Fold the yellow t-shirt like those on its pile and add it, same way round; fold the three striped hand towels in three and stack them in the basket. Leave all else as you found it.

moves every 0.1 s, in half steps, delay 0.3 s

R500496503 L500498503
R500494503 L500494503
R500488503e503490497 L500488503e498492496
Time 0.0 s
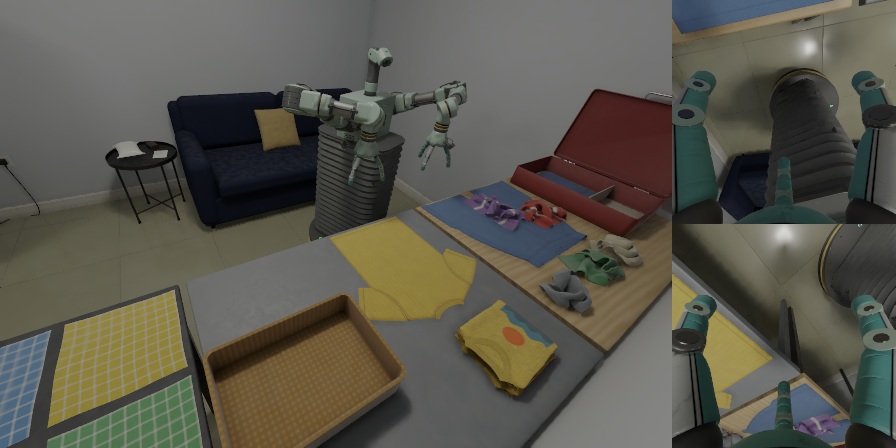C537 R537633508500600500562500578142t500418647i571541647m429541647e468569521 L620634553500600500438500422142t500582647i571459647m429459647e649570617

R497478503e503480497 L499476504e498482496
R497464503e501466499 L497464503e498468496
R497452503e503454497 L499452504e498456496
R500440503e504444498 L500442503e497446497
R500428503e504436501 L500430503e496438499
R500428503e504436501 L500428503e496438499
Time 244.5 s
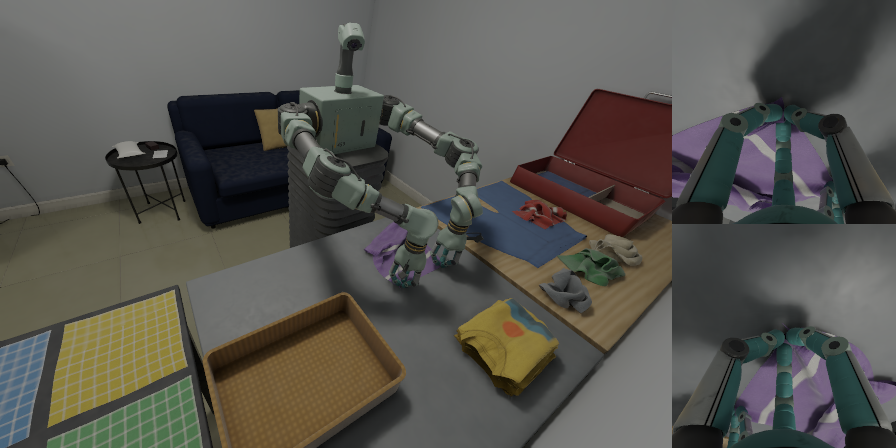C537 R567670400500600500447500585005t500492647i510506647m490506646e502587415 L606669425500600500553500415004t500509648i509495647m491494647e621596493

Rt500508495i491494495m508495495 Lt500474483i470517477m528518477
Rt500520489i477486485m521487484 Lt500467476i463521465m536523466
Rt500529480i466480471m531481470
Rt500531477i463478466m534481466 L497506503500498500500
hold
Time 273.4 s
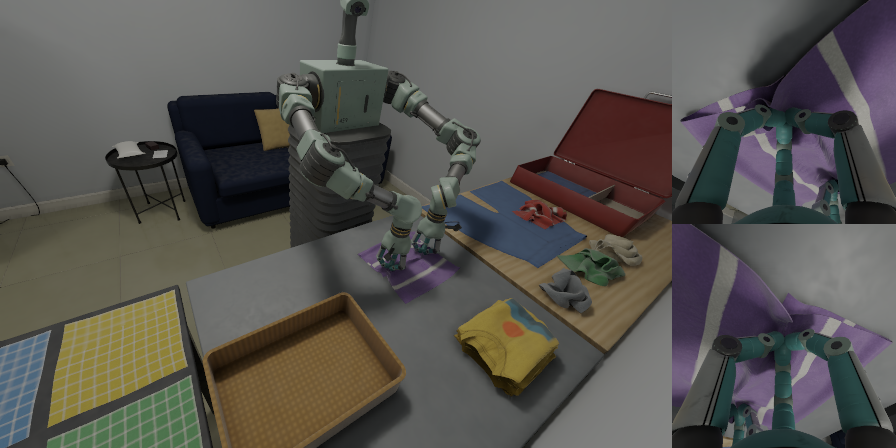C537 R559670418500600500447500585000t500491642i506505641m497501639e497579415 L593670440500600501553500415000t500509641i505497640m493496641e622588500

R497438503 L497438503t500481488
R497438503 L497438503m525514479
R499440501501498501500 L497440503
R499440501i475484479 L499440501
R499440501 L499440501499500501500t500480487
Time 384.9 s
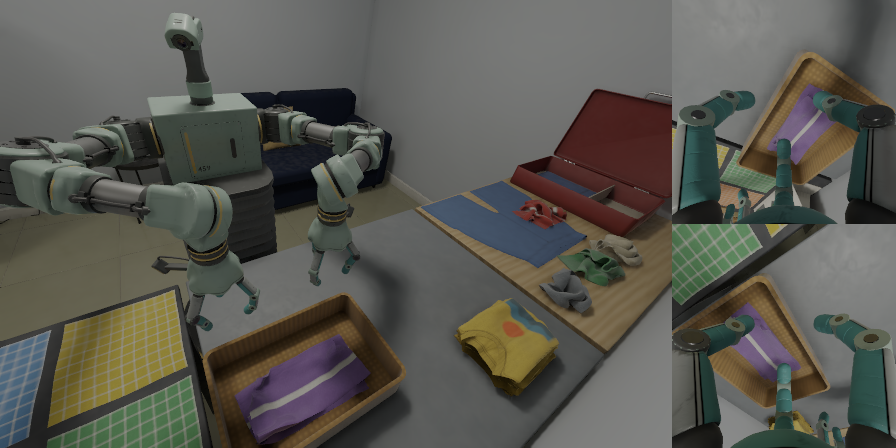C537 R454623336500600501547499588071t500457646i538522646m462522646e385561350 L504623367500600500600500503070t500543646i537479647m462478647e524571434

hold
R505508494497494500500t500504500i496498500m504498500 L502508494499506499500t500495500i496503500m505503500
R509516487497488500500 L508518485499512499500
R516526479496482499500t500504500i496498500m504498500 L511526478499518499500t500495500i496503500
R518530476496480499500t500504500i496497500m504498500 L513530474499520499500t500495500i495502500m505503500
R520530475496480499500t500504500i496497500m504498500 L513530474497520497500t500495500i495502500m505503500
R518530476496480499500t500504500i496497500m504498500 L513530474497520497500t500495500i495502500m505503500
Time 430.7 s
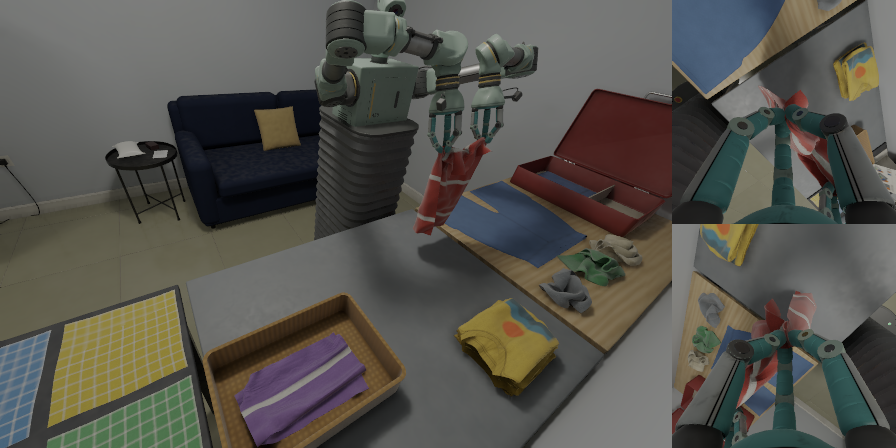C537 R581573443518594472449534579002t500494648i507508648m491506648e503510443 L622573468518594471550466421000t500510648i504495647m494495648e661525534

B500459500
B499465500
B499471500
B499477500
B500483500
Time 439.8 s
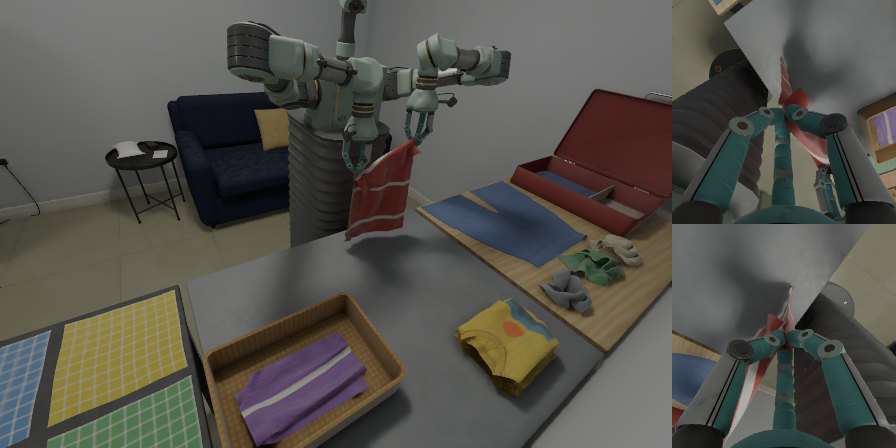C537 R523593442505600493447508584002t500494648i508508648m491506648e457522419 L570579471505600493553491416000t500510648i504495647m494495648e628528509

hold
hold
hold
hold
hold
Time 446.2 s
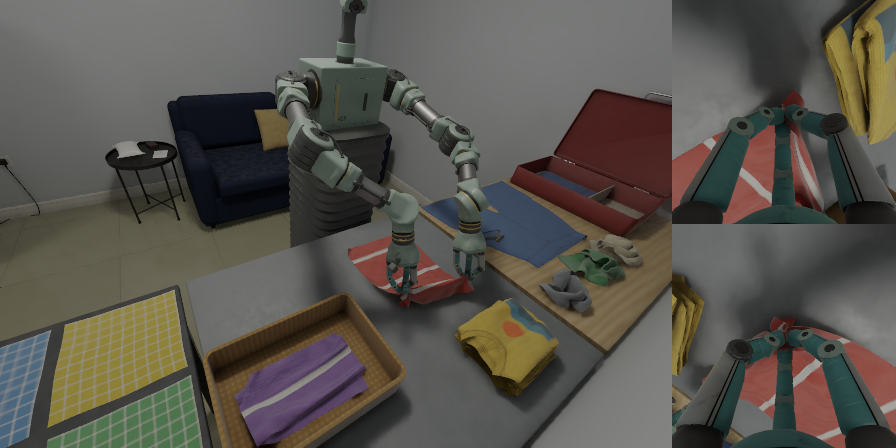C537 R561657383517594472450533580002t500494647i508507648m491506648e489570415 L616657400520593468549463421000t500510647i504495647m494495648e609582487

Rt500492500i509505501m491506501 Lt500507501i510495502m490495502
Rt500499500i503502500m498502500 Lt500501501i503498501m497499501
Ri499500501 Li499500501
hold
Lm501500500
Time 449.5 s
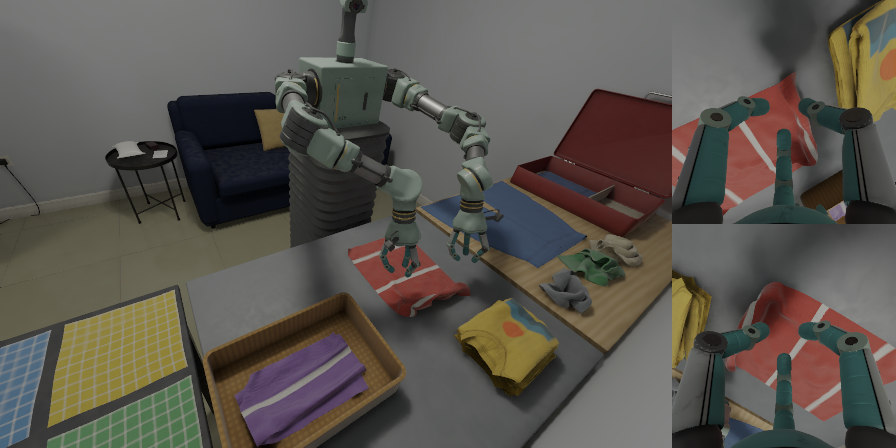C537 R557642390514596477459526587037t500474646i523513647m477513646e485558413 L610642408516596475560471426036t500526647i523487647m477487647e616572491

R456490568513538498500 L444490584508462515500
R455490567513538498500 L446490586507462514500
R455490567514538499500 L447490584507462514500
R457492566513536501500 L447492584507464514500
R460504569513536501500 L448504583507464514500
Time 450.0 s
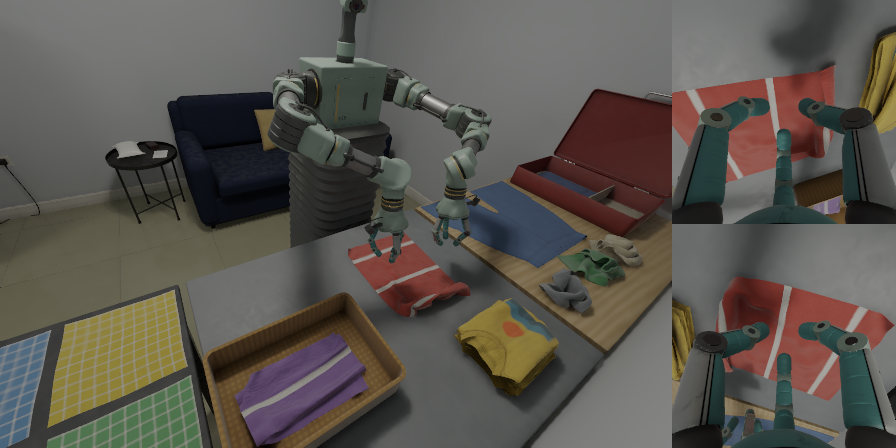C537 R549641403510598483481518597037t500474646i523513647m477513646e478556412 L600641424512598483579480442036t500526647i523487647m477487647e623571497

R463516572511536502500 L448516583508464512500
R465528573511538502500 L451528582508462509500
R466532574510538504500 L450532581508462509500
R466534574510538504500 L451534580509462508500
R468534576510536504500 L451532580509464508500
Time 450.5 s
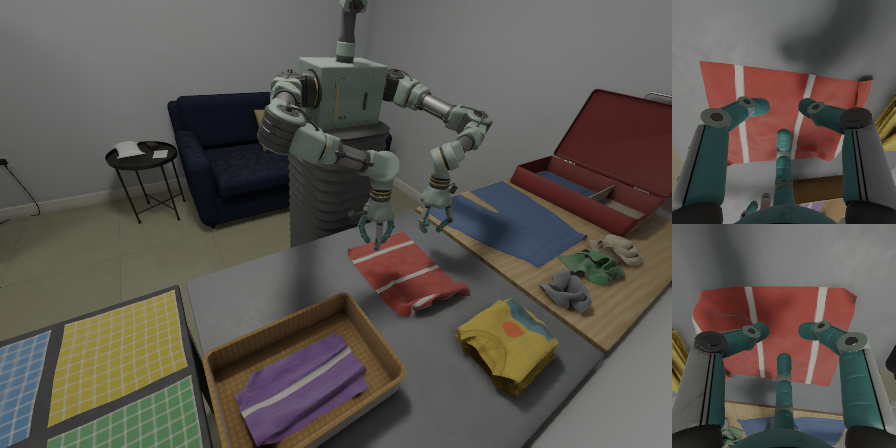C537 R541641416507599489505510599037t500474646i523513647m477513646e472557411 L590641440507599489592489462036t500526647i523487647m477487647e627573502

R466534577510536504500e499534501 L453532581509464508500
R468534576510536504500 L451534582507464507500
R466532574510536504500 L451534582506464508500
R469532571510534504500 L454532577506464508500
R476522554509526502500 L465522557506474505500
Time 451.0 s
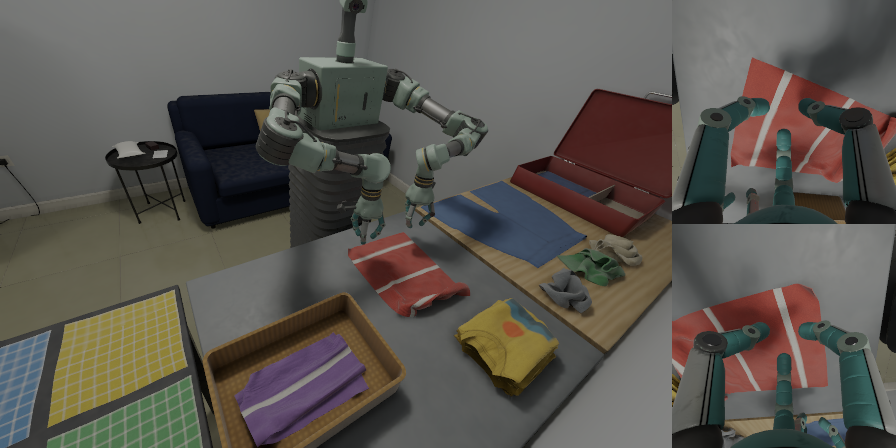C537 R535648430503600495529504595037t500474646i523513647m477513646e471564412 L581648455504600496599496485036t500526647i523487647m477487647e628581506

L480512535
L491504513501494501500
hold
hold
hold
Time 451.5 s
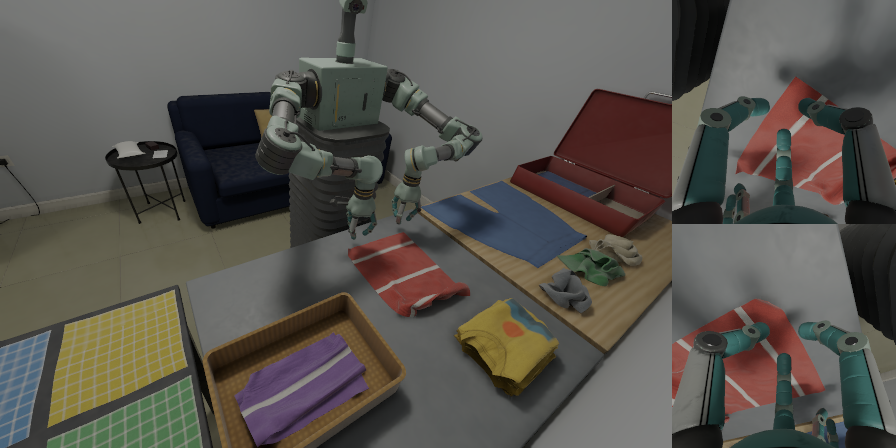C537 R530653440500600500546500589037t500474646i523513647m477513646e470571412 L574653466501600500600499504036t500526647i523487647m477487647e628589510

R496510502500502500500 L499508501500502500500
R494520500 L500520500
R493532499499504501500 L500532500500504500500
R493536499 L500536497500504500500
R493538499499504501500 L500536497500504500500
R493536499500504500500 L500536497500504500500
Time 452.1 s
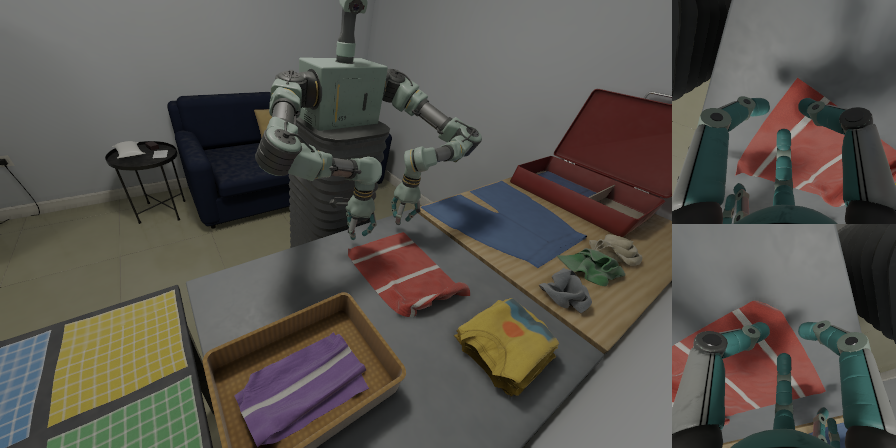C537 R530655440500600500547500588037t500474646i523513647m477513646e470572412 L574655467500600500600500504036t500526647i523487647m477487647e628590511

R493536499500504500500 L500536497500504500500
R492536501500504500500 L500536497500504500500
R490536499500504500500 L500536497500504500500
R492534501500504500500 L500534497500504500500
R494524500 L499524499
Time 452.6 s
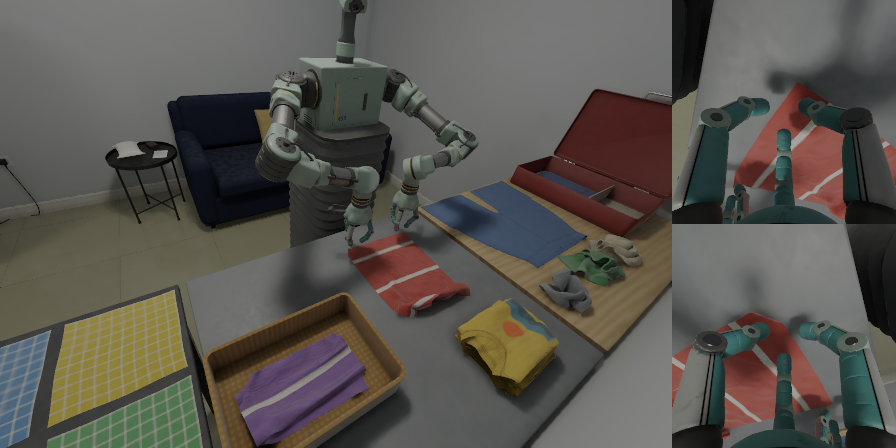C537 R529662440500600500549500587037t500474646i523513647m477513646e469577413 L574662466500600500600500501036t500526647i523487647m477487647e626594511

R497514500499502499500 L500514500
L499504501
hold
hold
hold
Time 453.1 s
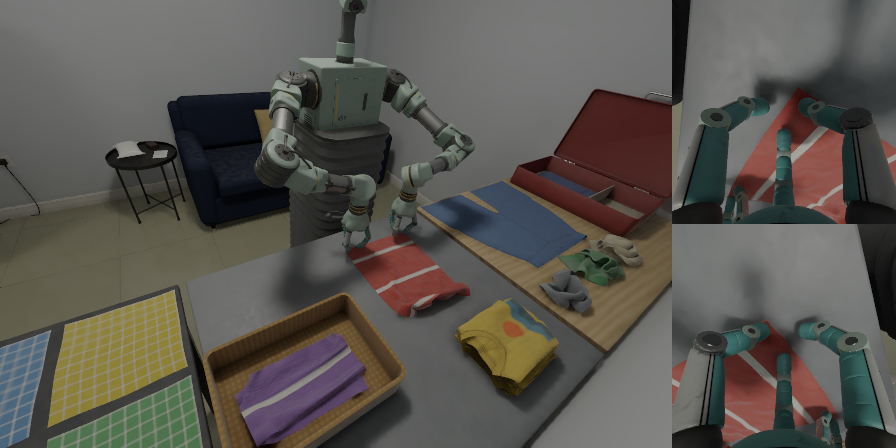C537 R527668439500600500551500586037t500474646i523513647m477513646e468581414 L574668465500600501600500499036t500526647i523487647m477487647e625597512

R499498501 L500500503
R499500501 L500502503
R499504501 L500504503
R500506503 L499504501
R500506503 L499504501
R500506503 L499504501
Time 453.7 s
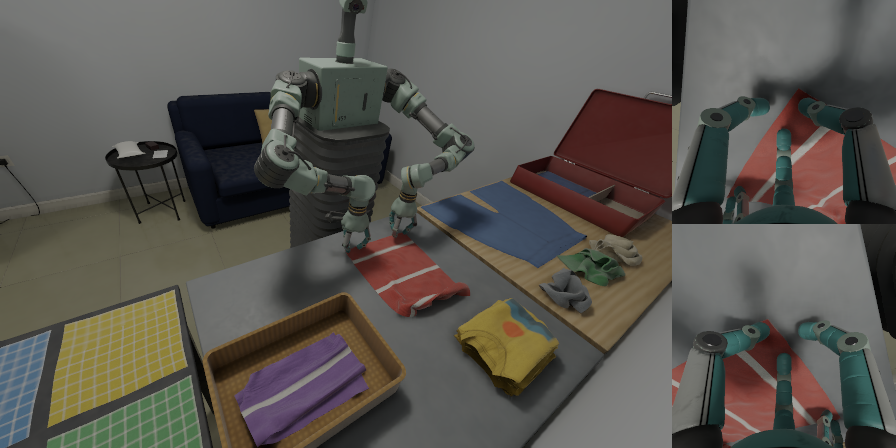C537 R527668439500600500551500586037t500474646i523513647m477513646e468581414 L574669465500600501600500499036t500526647i523487647m477487647e625598512

R499506501 L499506501
R499506501 L500506503
L500506503
R499506501m500499501
hold
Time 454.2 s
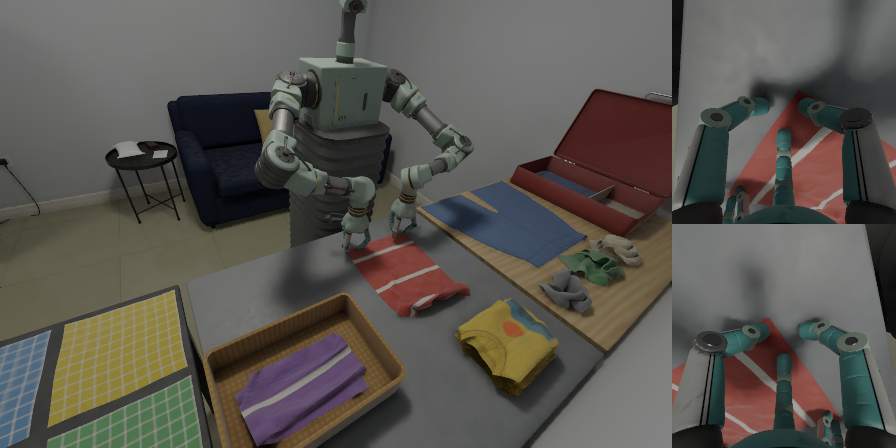C537 R527670439500600500551500586036t500474646i523513647m477513646e468582415 L574670465500600500600500499036t500526647i523487647m478487647e624598512

Ri500499500
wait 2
R497506503t500504501i495497500m503498501 L499504501t500495500i495503500m504503500
R500504503 L497504500
R503504505t500504500m504498500 L494504500t500495500i495503500
R503504508t500505500i495497500m504497500 L493504499t500495500i495503499m504503500
R503504508t500506500i495498500m504497500 L492502501t500495500i495503499
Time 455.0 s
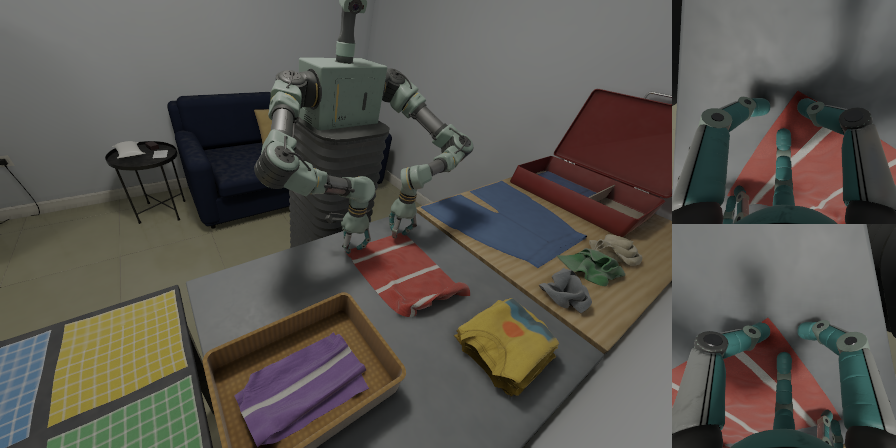C537 R528670439500600499551500586033t500475647i521512647m479512646e468583415 L574670465500600500600500499032t500524647i521488647m479487646e624598512

R503502508i495498500m504498500 L492502501m504502500
R503504508t500505500i495497500m504498500 L492504501t500496500i496502500m504502500
R503504508t500505500i495497500m504498500 Lt500496500i497502500m504502500
R505502510t500505500i495497500m504498500 L492502501t500496500i497502500
R505504510t500505500i495497499m504498500 L492502501t500496500i496502500m504501500
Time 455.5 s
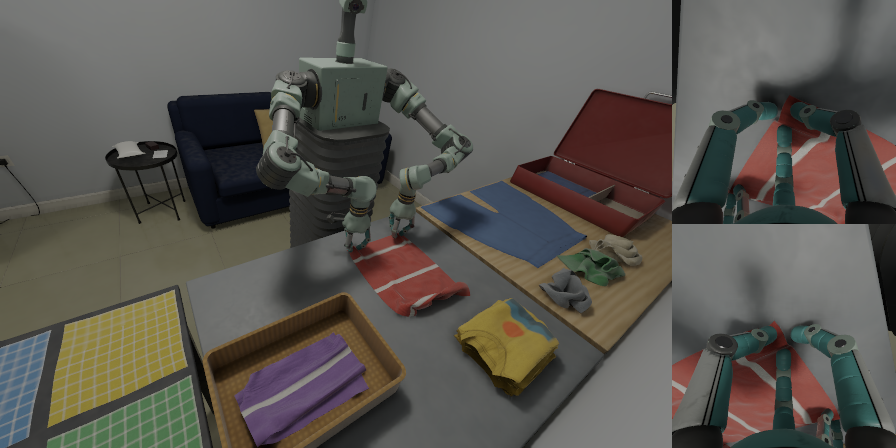C537 R529670440500600499551501586019t500483647i514508647m483509646e469583415 L573670464500600500600500499018t500517646i514492646m483491646e624599511

R506504508t500505500i495497499m504498500 L492504501t500496500i496502500m503501500
R505502507t500505500i495497499m504498500 L493504499t500496501m503501501
R505504507t500504500i495497500m504498500 L494504500t500496501i496503500m503501501
Rt500499500i495497500m504498500 L494504500t500501501i495503500m503501501
Ri494497499m505498500 L496504502t500502500m504502500
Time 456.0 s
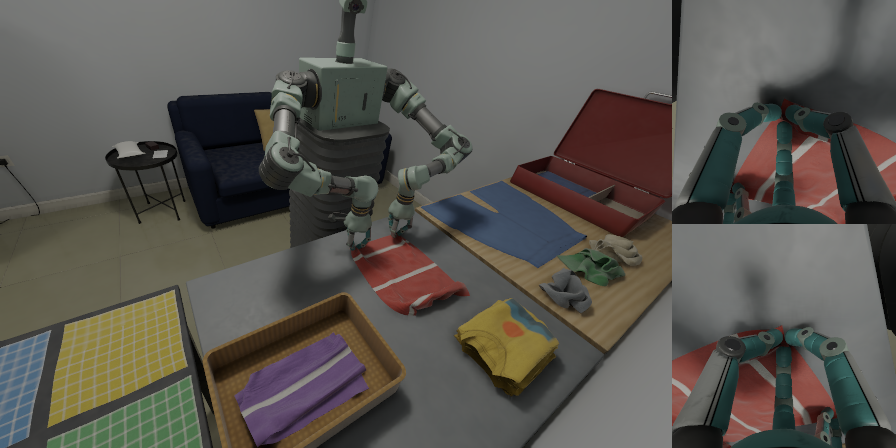C537 R530670440500600499551501586006t500490647i509505647m488506646e471583415 L572670463500600500600500499008t500510646i510494647m488494646e623599510

R499504504i493497499m501500500 Li493504499m505502500
R499504501t500508496i490496494m509497495 Li493504499m506502500
Rt500520489i477488482m523489484 L500504503i493504499m506502500
Rt500529481i467483467m534483471 Lt500493497i490505494m508503495
Rt500529479i465481464m536481467 Lt500481490i476513482m523511484
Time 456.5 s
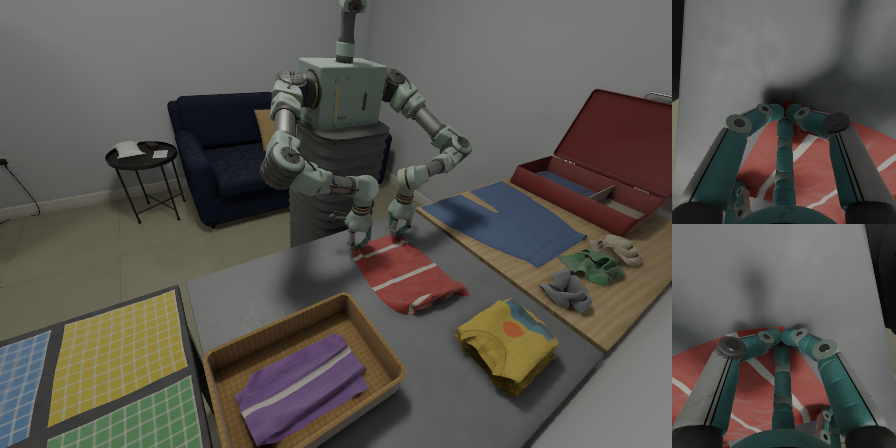C537 R530669441500600500551500586004t500488647i506502648m489504647e472583415 L571669463500600500600500499004t500512647i508496648m491496647e622599509

Rt500528480m536481468 Lt500471482i465519467m534517470
Ri466481465 Lt500469479i463521462m537519465
hold
hold
hold
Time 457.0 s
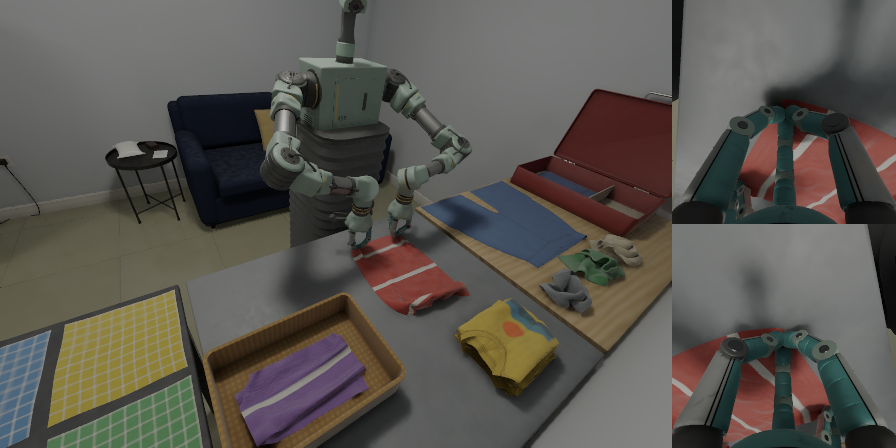C537 R531670441500600500551500586000t500493645i504502647m489505646e471583415 L571669463500600500600500498000t500509646i504496647m492497647e622599509

hold
hold
hold
hold
Li464521464
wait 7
R497492503 L502494504
R499482501 L502484504
R499472501501500501500 L502476504
R499466499 L502468504499500499500
R500462497 L503462500
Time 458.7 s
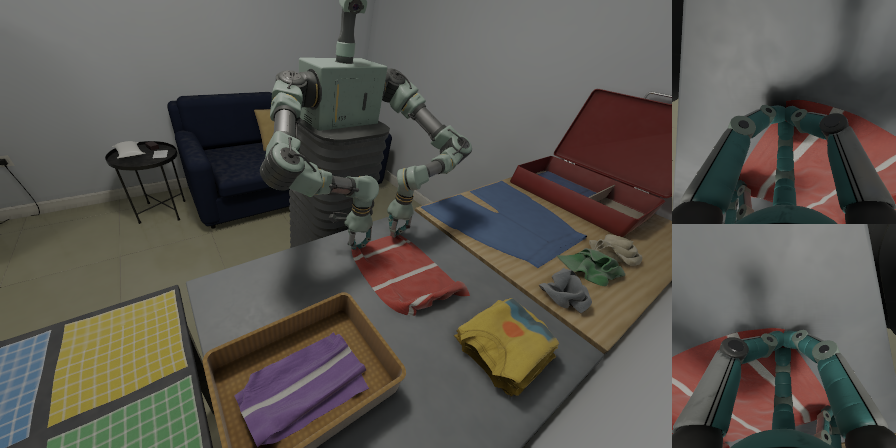C537 R531670441500600500551500586000t500493645i504502647m489505646e471583415 L570670463500600500600500499000t500508646i505498647m491497647e622599509

R504458493 L504458498499498499500
R506456490499498501500 L505456494
R508454488 L507454493500496500500
R508454488500496500500 L507454493
R508454488500496500500 L507454493
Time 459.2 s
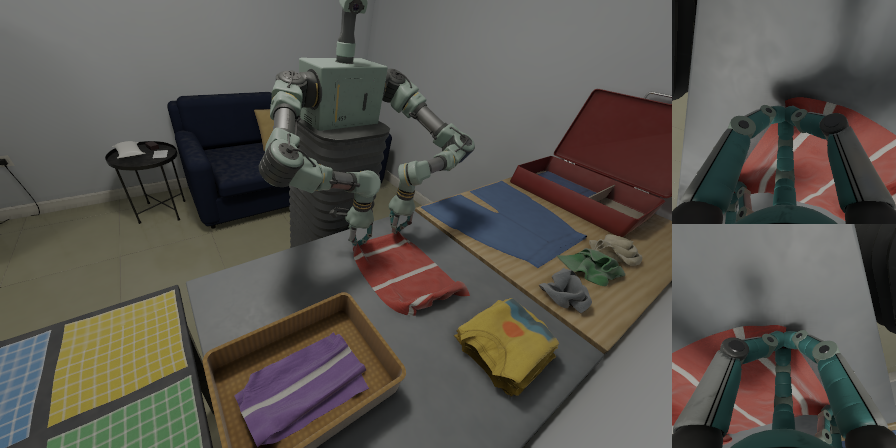C537 R531664441500600500551500586000t500494645i503503647m489505646e471580414 L571664463500600500600500499000t500508646i505498647m491497647e624596509

R506454487500496500500 L507454493501496499500
R506454487 L507454493
R508454485500496500500 L507454493500496500500
R509454487 L507454493500496500500
R509454487 L507454493
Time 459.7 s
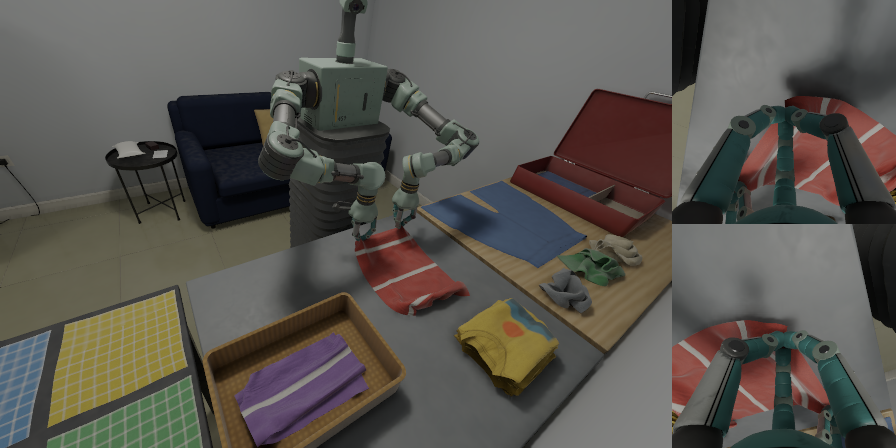C537 R533656438500600500549500587000t500494645i503503647m489505646e471574413 L572656461500600500600500501000t500508646i505498647m491497647e625591507

R508456488499498501500 L507456493
R504466493499498501500 L504466496500498500500
hold
R500490500 L501490501
hold
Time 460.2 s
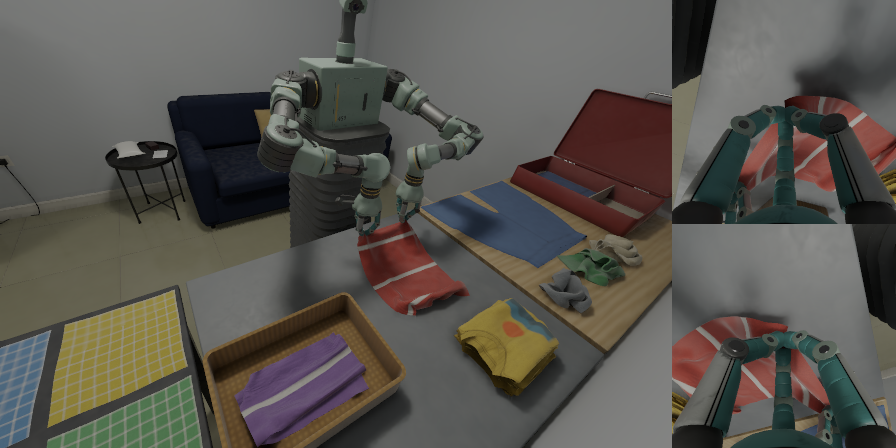C537 R534648435500600500548500588000t500494645i503503647m489505646e471568412 L574648459500600500600500503000t500508646i505498647m491497647e626586505

R499498501500500500500
R499498501
R500494500 L501496501
R504478496499500499500 L504478496497500497500
R509456487496500496500 L508458488496500496500
R513440482493500496500e503454497 L513440482494500495500
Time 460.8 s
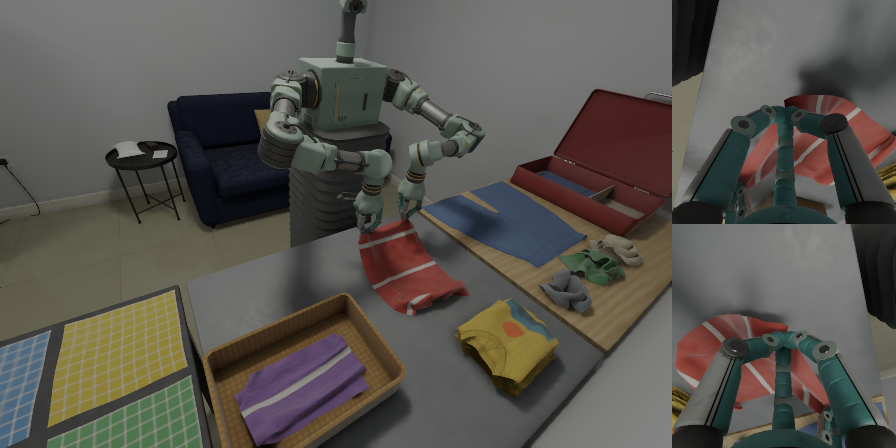C537 R535645434499600500547500588000t500494645i503503647m489505646e471567412 L574645459500600500600500503000t500508646i505498647m491497647e626584505

R514430478493500496500 L514432478494500495500
R514430478493500496500 L514430478493500496500
R516428479493500496500 L514428478493500496500
R516428479491500495500 L514428478491500495500
R517426478491500495500 L514428478493500493500
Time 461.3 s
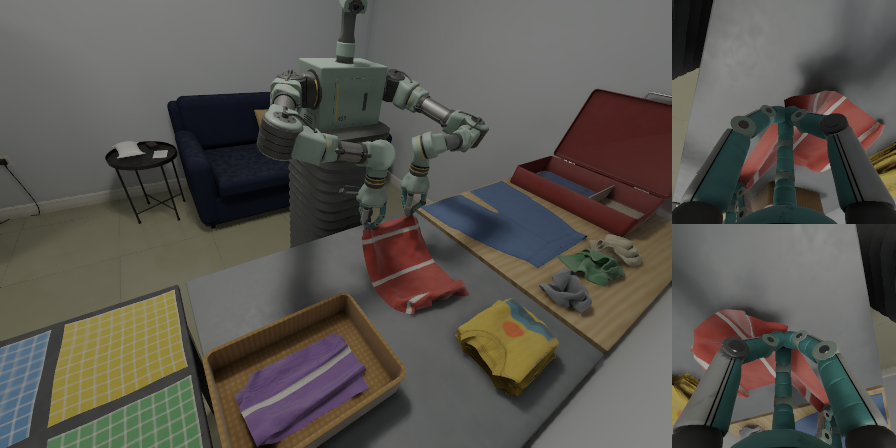C537 R537637431501600497547502588000t500494645i503503647m489505646e471561411 L576637455502600497600498503000t500508646i505499647m491497647e627579504

R517428478491500495500 L514428478493500493500
R516428476494500495500 L514428478493500496500
R514428478494500495500 L514428478493500496500
R514428478494500495500 L516426476493500496500
R514426481493500496500 L516426479494500495500
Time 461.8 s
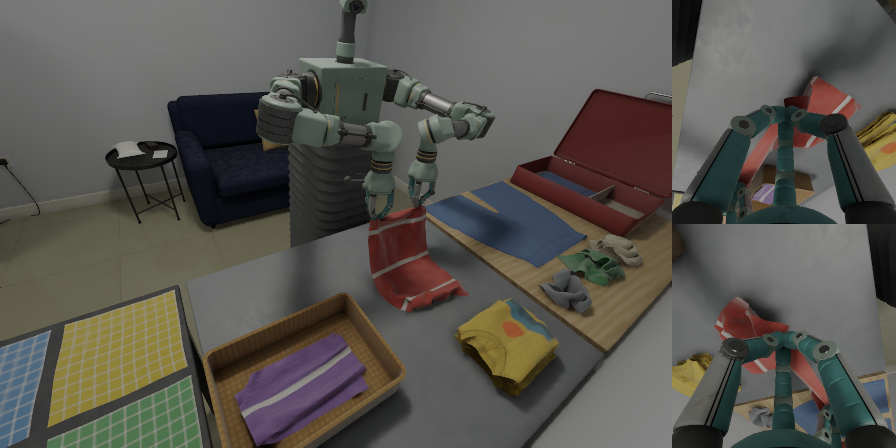C537 R540624426505600492547505588000t500494645i503503647m489505646e471552412 L579624451506600492600495504000t500508646i505499647m491497647e628569502

R515426484493502496500 L513428482494500495500
R515428486493500496500 L512428487493500496500
R513428488493500496500 L512428487493500496500
R512428487493500496500 L513426488493500496500
R512426487493500496500 L513426488494500495500
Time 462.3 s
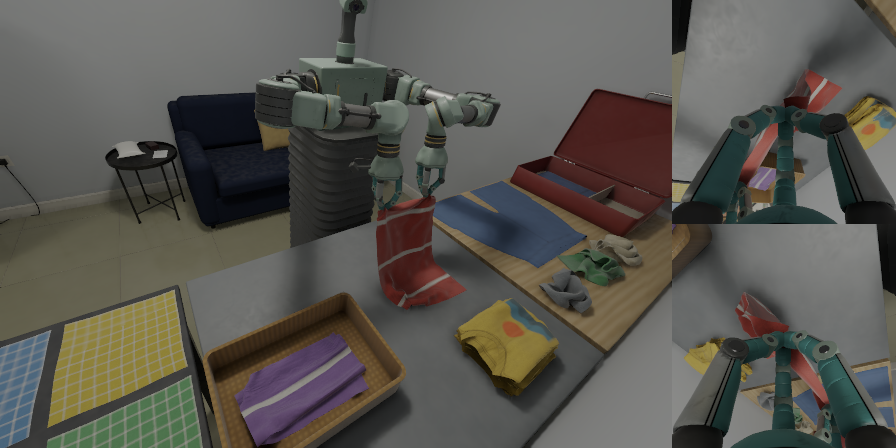C537 R543610422508599488547507588000t500494645i503503647m489505646e471544412 L581611446508599488600492504000t500508646i505499647m491497647e628560501

R512426487493500496500 L513426488494500495500
R513426488493500496500 L512428487494500495500
R513428488493500496500 L512428487493498496500
R512428487493500496500 L512428487493500496500
R512428487494500495500 L513426488493500496500
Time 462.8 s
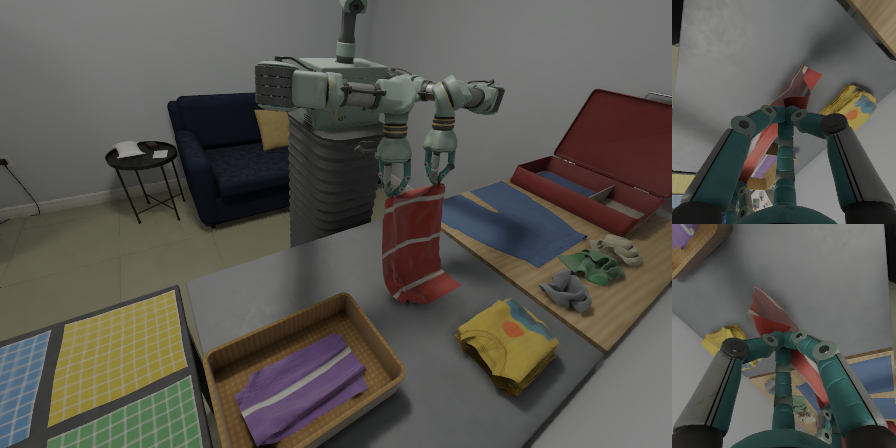C537 R546597419510598484547510588000t500494645i503503647m489505646e471536414 L584597443511598483599490504000t500508646i505499647m491497647e628550501

R512426487494500495500 L513426488493500496500
R513426488494500495500 L513426488493500496500
R513426488493500496500 L513428488493500496500
R515428492493500496500 L515428492494500495500
R517428496493500496500 L518428495494500495500
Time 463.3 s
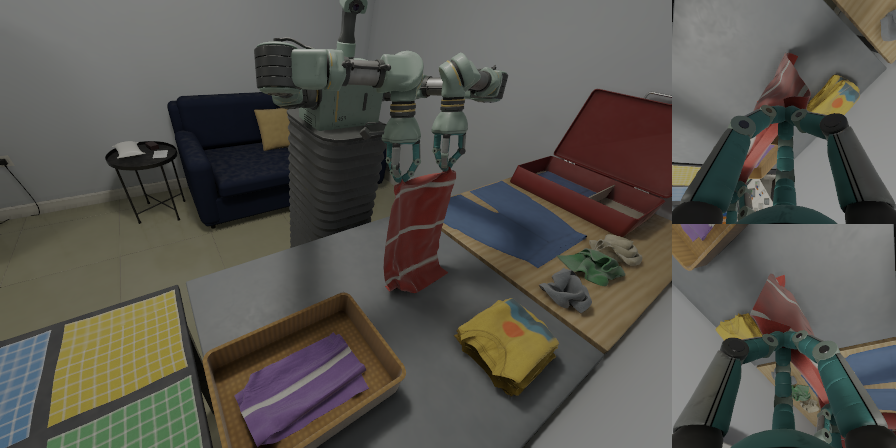C537 R548584416513597480548512587000t500494645i503503647m489505646e471528416 L587584440513597479599487505000t500508646i505499647m491497647e627541502

R518428500493500496500 L520428499494500495500
R520428502493500496500 L520430502493500496500
R520428502493500496500 L521430503493500496500
R520430502493500496500 L520428502493500496500
R520430502493500496500 L521428500493500496500
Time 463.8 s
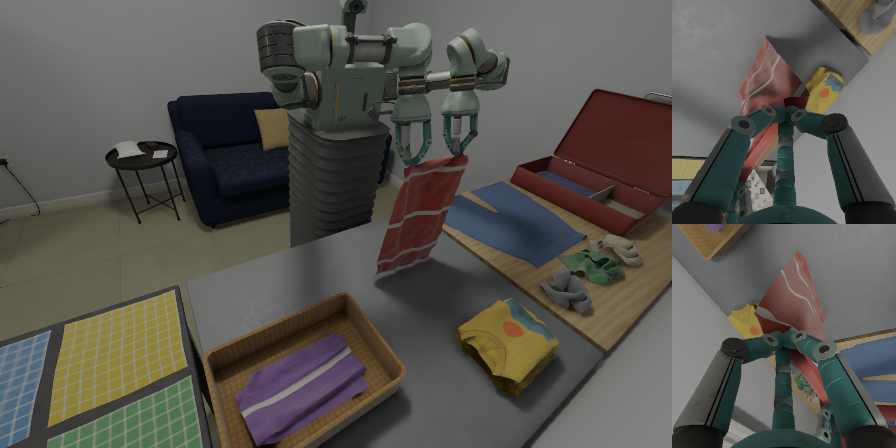C537 R552570414516596475548514587000t500494645i503503647m489505646e472521420 L590571438516595475599485505000t500508646i505499647m491497647e625531504

R520430502493500496500 L520428502494500495500
R518428500494500495500 L520428502494500495500i464519464
R518430500494502495500 L519432503494500495500
R513448501 L514450502
hold
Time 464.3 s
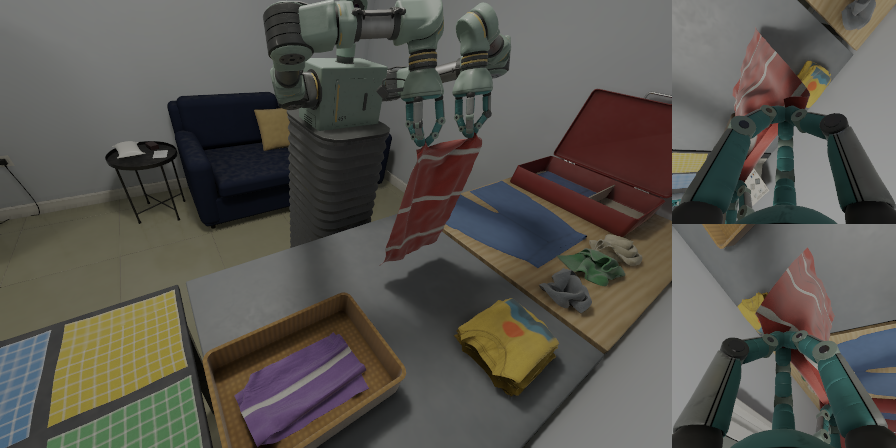C537 R556557414518594471548517586000t500494645i503503647m489505646e476513424 L594558437518594471598483506000t500508646i505499647m491497647e625523508

L503486503
hold
hold
hold
hold
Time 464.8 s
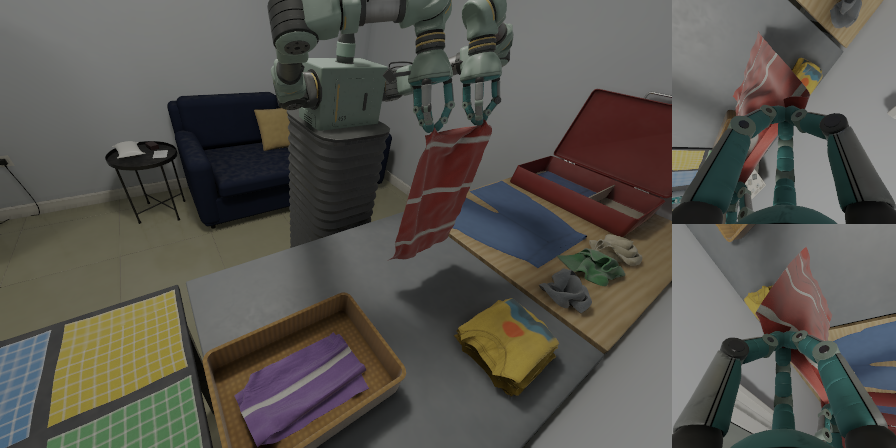C537 R558550413520593469549518585000t500494645i503503647m489505646e478508427 L597550437520593469598481506000t500508646i505499647m491497647e623518510

hold
hold
L499498501
hold
hold
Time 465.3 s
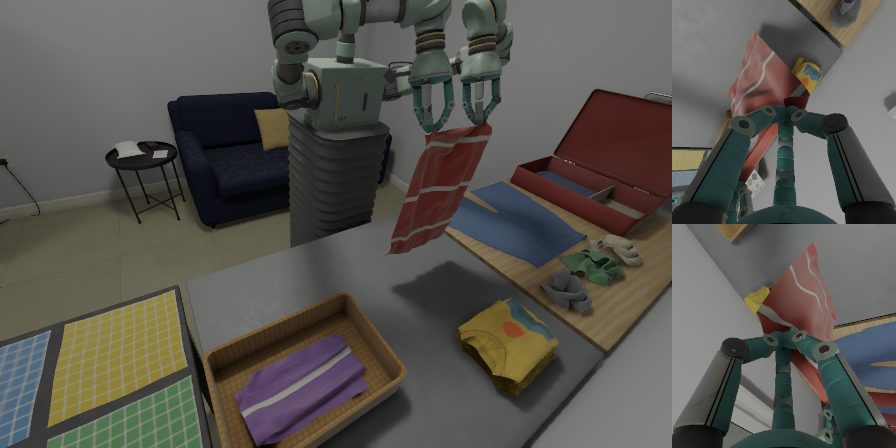C537 R558550413520593469549518585000t500494645i503503647m489505646e477508427 L597550437520593469598481507000t500508646i505499647m491497647e623518510

hold
hold
hold
hold
hold
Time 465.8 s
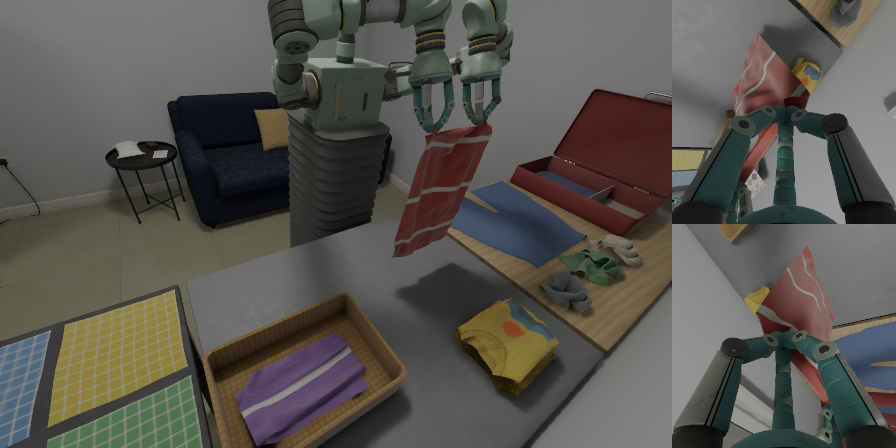C537 R558550413520593469549518585000t500494645i503503647m489505646e477508427 L597550437520593469598481507000t500508646i505499647m491497647e623518510

hold
hold
hold
hold
hold
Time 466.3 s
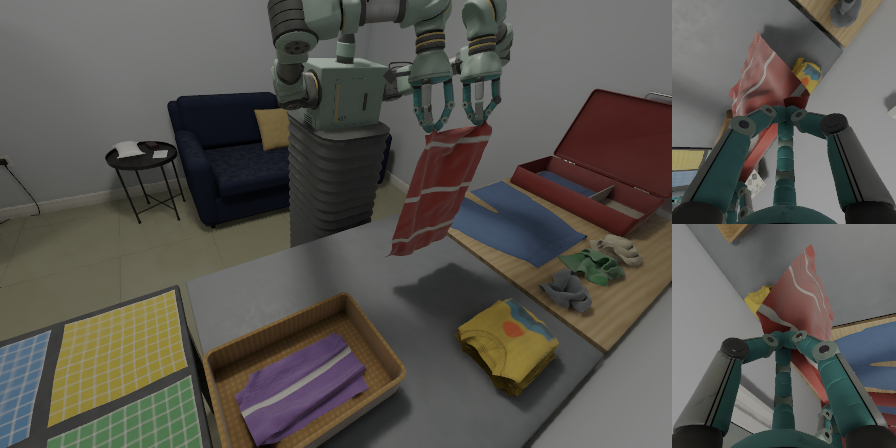C537 R558550413520593469549518585000t500494645i503503647m489505646e477508427 L597550437520593469598481507000t500508646i505499647m491497647e623518510

hold
hold
hold
hold
hold
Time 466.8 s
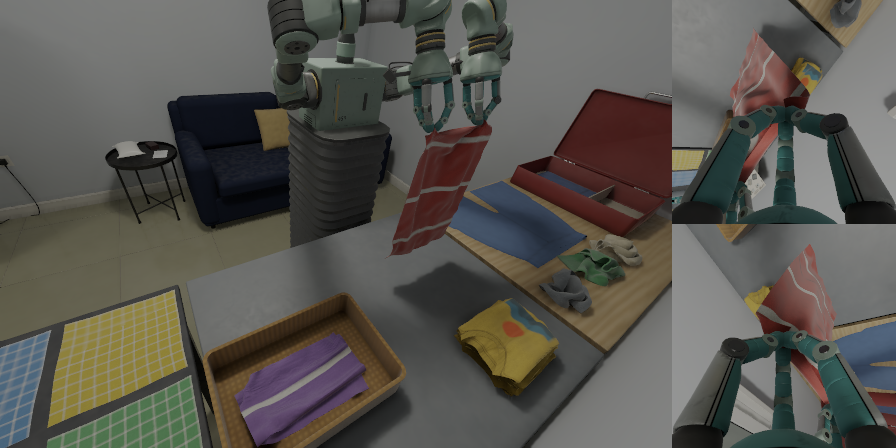C537 R558550413520593469549518585000t500494645i503503647m489505646e477508427 L597550437520593469598481507000t500508646i505499647m491497647e623518510

hold
hold
hold
hold
hold
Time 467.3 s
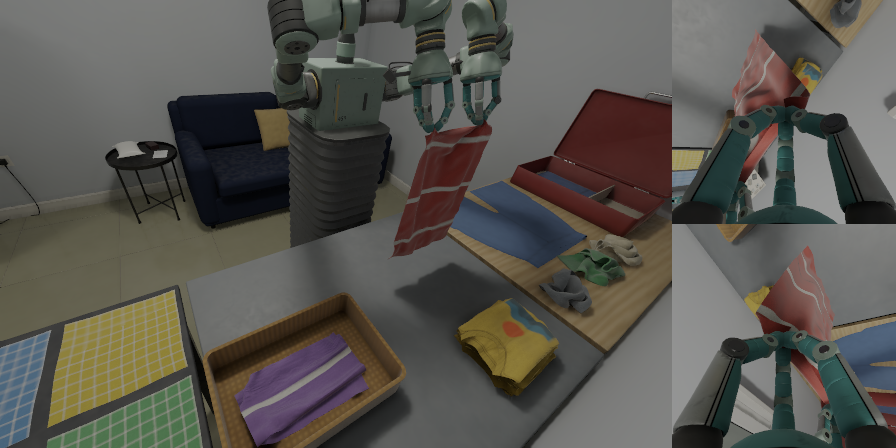C537 R558550413520593469549518585000t500494645i503503647m489505646e477508427 L597550437520593469598481507000t500508646i505499647m491497647e623518510

hold
hold
hold
hold
hold
